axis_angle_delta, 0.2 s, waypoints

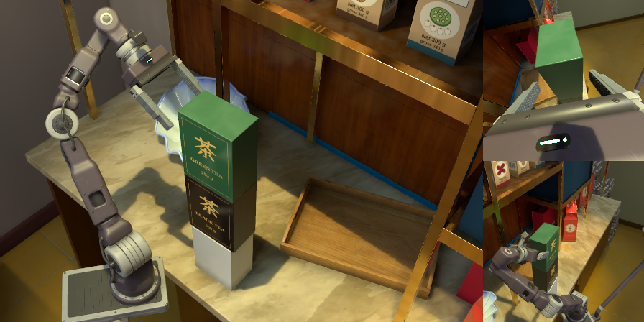R 286 164 1401, 55 -59 -59, -73 -68 0, 110. Camera 220 -815 2263, 13 67 -73, 98 -20 0

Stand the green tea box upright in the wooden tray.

position: 2.4 -2.8 0.2; rotation: 0.09 0.44 -0.89 1.1
